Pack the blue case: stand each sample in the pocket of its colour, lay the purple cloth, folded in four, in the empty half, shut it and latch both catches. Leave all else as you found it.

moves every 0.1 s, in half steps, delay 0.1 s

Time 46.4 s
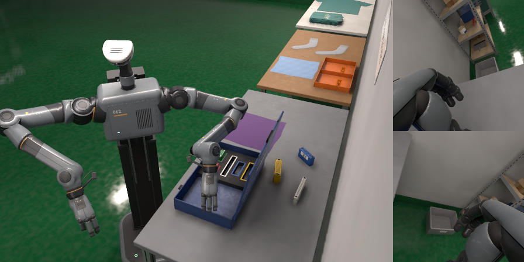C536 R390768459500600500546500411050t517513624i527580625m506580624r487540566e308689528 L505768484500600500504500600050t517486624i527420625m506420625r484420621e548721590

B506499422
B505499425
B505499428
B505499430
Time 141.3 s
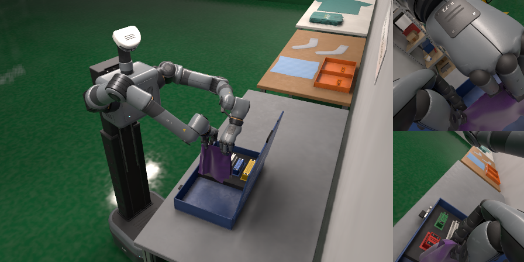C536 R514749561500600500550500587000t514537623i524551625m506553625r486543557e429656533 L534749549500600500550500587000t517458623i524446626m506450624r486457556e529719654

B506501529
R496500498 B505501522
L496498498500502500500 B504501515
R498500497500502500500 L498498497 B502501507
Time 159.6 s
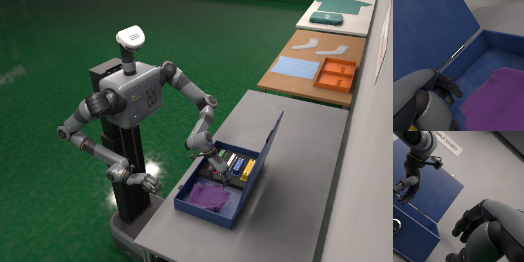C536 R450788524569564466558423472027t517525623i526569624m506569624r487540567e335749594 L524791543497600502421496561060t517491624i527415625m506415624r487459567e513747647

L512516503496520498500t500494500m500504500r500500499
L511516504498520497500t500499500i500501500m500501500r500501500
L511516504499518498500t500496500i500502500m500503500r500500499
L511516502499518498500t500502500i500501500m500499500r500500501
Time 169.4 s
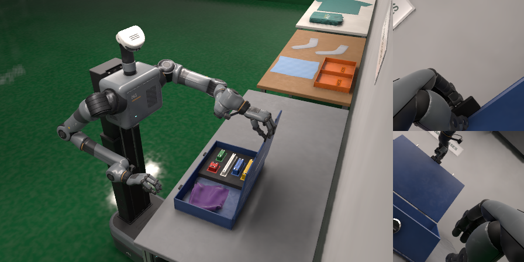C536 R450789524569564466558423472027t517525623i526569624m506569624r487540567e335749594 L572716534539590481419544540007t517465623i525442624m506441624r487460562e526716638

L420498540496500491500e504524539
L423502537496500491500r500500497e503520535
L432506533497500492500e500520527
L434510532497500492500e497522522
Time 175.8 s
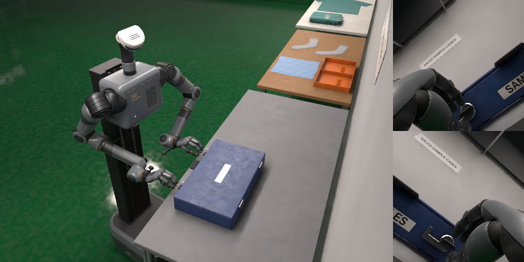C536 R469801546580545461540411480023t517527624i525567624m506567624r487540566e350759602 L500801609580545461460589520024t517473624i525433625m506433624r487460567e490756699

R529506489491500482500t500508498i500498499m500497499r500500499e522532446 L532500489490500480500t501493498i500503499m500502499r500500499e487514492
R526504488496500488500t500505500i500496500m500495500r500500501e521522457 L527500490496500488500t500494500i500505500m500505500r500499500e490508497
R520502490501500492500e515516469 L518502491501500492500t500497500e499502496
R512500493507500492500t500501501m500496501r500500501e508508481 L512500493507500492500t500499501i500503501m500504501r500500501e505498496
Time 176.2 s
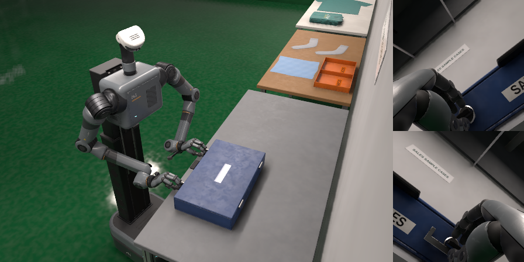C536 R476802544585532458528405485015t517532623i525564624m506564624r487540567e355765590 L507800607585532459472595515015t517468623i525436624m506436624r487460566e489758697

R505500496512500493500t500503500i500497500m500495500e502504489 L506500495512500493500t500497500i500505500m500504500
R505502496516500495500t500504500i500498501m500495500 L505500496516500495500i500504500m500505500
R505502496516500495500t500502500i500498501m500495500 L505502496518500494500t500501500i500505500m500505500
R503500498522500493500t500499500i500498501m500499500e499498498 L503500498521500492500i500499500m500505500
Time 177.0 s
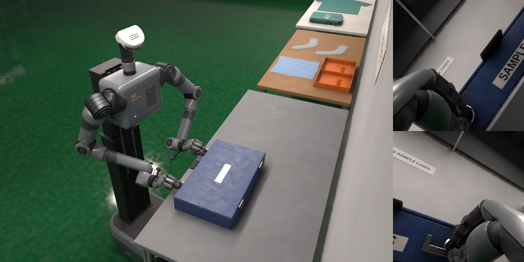C536 R476801543589531467516411457008t516531624i524554625m506559625r487540567e355766586 L507800606589531467484589543008t517468624i524442625m506446625r487460567e492755698

R502506496535502487500t502518494i500494497m500492497r500500497e500500507 L503504498536502488500t503473489i499514495m500509494
R502504496535500487500t503527490i499490495m500487494e495500494 L505504496536500488500i499514494r500500497
R503504498538500487500t503526490i499488495m500487494r500500497e495498494 L505504496536500485500t503475490i499515494m500510495r500500497
R503504498538502487500i499488495r500500497 L503504498538502487500r500500497
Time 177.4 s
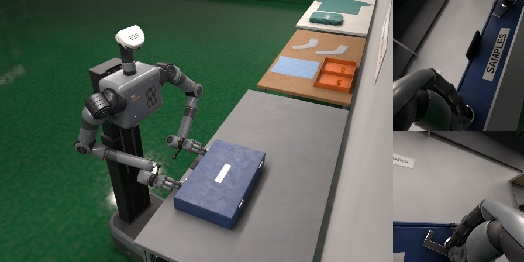C536 R476802543592530473507422438005t517534623i524554624m506558624r487540565e355766587 L507800606592530473492578562004t517466623i524443625m506447623r487460564e494753700

R503504498535502487500r500500497 L504506499536502488500r500500497
R503504498535502487500r500500497e498498507 L504506499536502488500
R503504498536500488500r500500497e493498498 L504506499538502487500r500500497
R503504498536502488500 L504506499538502487500
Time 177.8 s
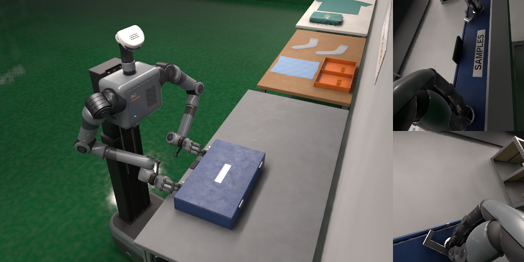C536 R476802543595526480498444417004t516535623i524554624m506558625r487540561e355766588 L507800606595526480502557582005t517466623i524443625m506446623r487460560e496750701

R503504498536502488500r500501497e498498511 L506506501536502488500
R503504498533502488500e495498496 L506506501536502488500r500499499
R503504498535504487500e496498498 L506506501536504488500
R504504499536504488500r500501499 L506506501536504488500
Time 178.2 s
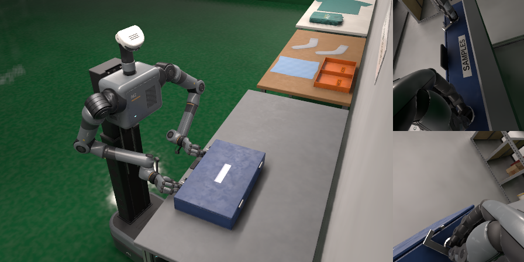C536 R476802543597520484491467406004t516535623i524554624m506557624r487541558e354765588 L507800605597520483509533594004t517466623i524443625m506447623r487459558e497748702

R503504500536502488500e496496505 L507508502536502488500t502475490r500499499
R503504500536502488500e494498495 L507508502538502487500
R504504499534504489500 L507508502538502487500
R504504499533504488500e497498510 L508506504536502488500e510490500
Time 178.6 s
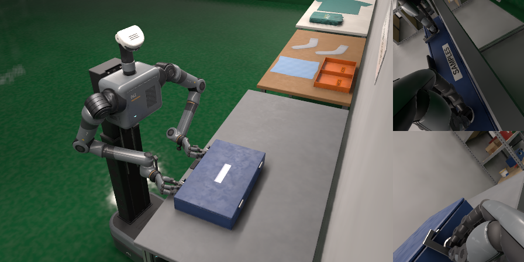C536 R476802543598515485486495401004t516535623i524553624m506557624r487542557e353765589 L507800605598514485515506599004t517465623i524443625m506446623r487458557e498746703

R504502502535502487500e494498492 L508506504536502488500
R506502501532502489500 L508506504533502491500
R506502501524502492500e498498497 L508506504527500493500
R504502502514500495500t502513496i500495498m500495498 L509504506516500495500t501488496i499507498m500506498
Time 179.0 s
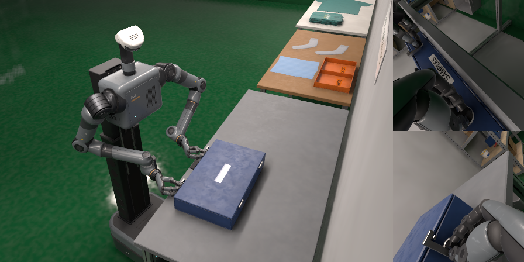C536 R476802543598509485483520403003t516535623i524553624m506557624r487542557e352764589 L507800605598509485517481597004t517465623i524444625m506446624r487458557e500745703

R506502501506500498500t501500500i500501500m500499500 Lt501500500i500499500m500501500
Rt501499500m500500499 L508504504503498500500t500501500m500499500
Rt501499500i500503501m500501500 Lt500502500i500499500m500498500
Rt501499500m500502500 L508504504t500502500i500499500m500498500
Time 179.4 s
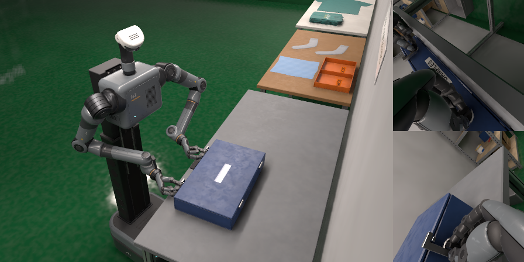C536 R476802543598508485483524405007t516532624i524554624m506558624r487542557e352764589 L507800605598508485517476596007t517466623i525441625m506445624r487458557e500745703

Rt500498500i500504501m500502500 Lt500503500i500498500m500497500
Rt501495500i501511501m500505500r500499504 Lt500504500i501495499m500492500r500501504
Rt501497500i501513501m500505500r500499505 Lt500503500i501494499m500491500r500502506
Rt501499500i501514501m500503500r500499505 Lm500494500r500502506
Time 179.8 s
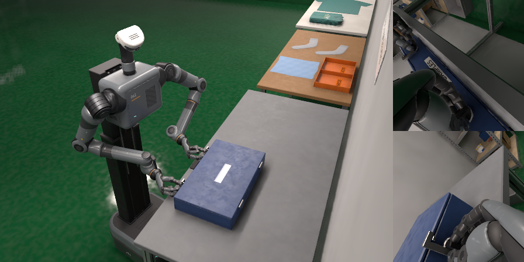C536 R476802543599508485483525404013t516529624i524556623m506562624r487541559e352764589 L507800606599508485517476596014t517470623i525438624m506440624r487459559e500745703

Ri501513501r500499505 Li500496500m500496501r500501506
R494500499497498502500t500498500i501516502m500503500r500499505 L495502504498498501500t500503500i501494501m500493502r500500504
R478500507492498503500i501516502 L480502510492498503500i501494501m500493502
R467496509485496506500t500495500i501513501m500505500 L469498518485496506500t500505500i500495500m500492501
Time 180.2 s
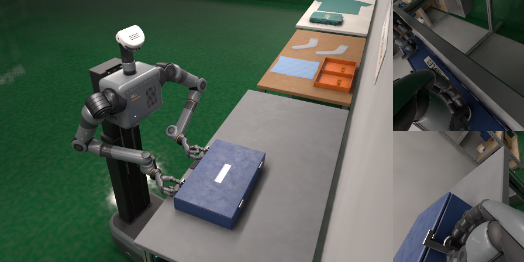C536 R475802544599509486484523404023t517528624i526570624m506566625r487540565e351763589 L506801607599509486516477596023t517472623i525432624m506433624r487460566e499745703

R463490507477494509500t500496500i500499500 L471492524477494509500i500499500m500497500r500500501
R464486499471492511500i499495500 L476488525474492512500m500500499
R473484490471490511500i499493500 L487486522471490511500
R478486487470490513500 L495486521470488513500m500501500
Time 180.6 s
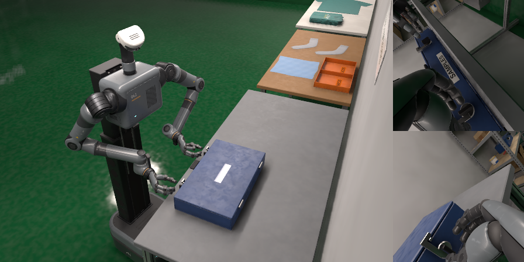C536 R467800545598514489488505401030t517524624i526573625m506570625r487540566e345759587 L501799612598514489512495599030t517476623i526429624m506429624r487460567e496745706

R479484485470490513500 L498486521470488513500
R479482485470488513500 L495486524470488513500
R478482487470488513500 L492486523470488513500
R478482487470490513500 L494486522470488513500
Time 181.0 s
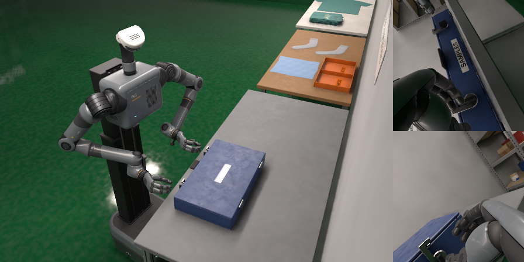C536 R463797541597521494498481402029t517524624i526570625m506570625r487540566e339755581 L500796617597521493502519598030t517476623i526430624m506430625r487460567e494744709

R479484488470490513500 L495484521471490511500
R480484487470488513500 L497484522471490511500e498496507
R480482487470488510500 L497486522470488513500
R479484488470490510500 L497486522470488513500
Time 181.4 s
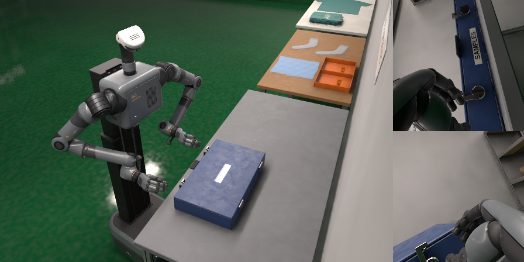C536 R458793539596529496509459409029t517524624i526570625m506570625r487540566e333751575 L499793621596529495492541591030t517476623i526430624m506430625r487460567e492743711

R479484488471490511500 L495486521471488511500
R482486489474490512500 L495488521474490509500
R487488492479494508500 L496490515480492507500
R492494496488496504500 L499494508488494504500
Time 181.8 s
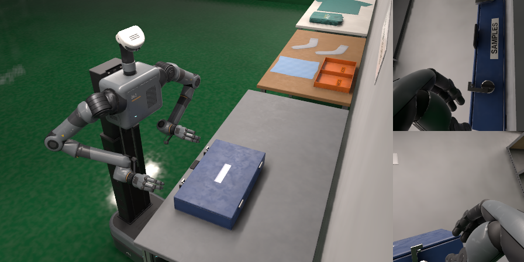C536 R454790536593536497519443420029t517524624i526570625m506570625r487540566e329745569 L498791626593536496481557580030t517476623i526430624m506430625r487460567e490743713

R496498498 L500498503494498502500
R499500498498500501500
R500500500
hold
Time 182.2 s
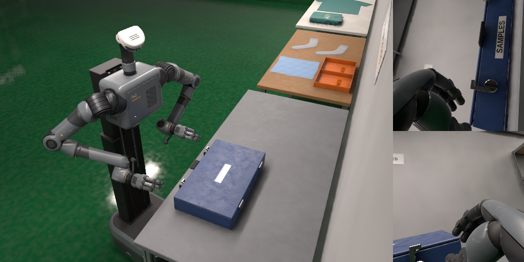C536 R453790536593538496521440423029t517524624i526570625m506570625r487540566e328743567 L497790627593537496479560577030t517476623i526430624m506430625r487460567e490743714

hold
hold
hold
hold
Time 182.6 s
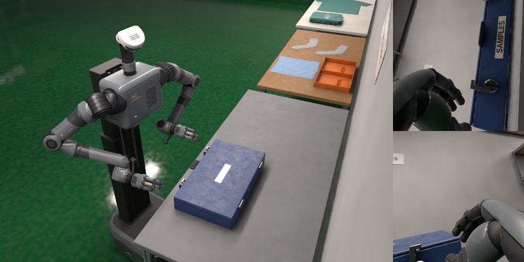C536 R453790536593538496521440423029t517524624i526570625m506570625r487540566e328743568 L497790627593537496479560577030t517476623i526430624m506430625r487460567e490743714

hold
hold
hold
hold
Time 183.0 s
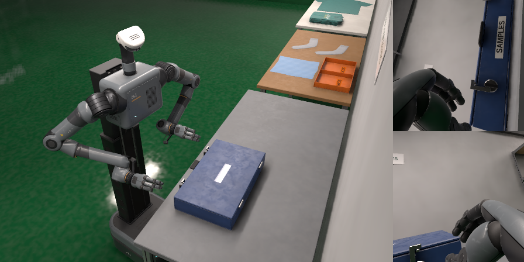C536 R453790536593538496521440423029t517524624i526570625m506570625r487540566e328743568 L497790627593537496479560577030t517476623i526430624m506430625r487460567e490743714

done
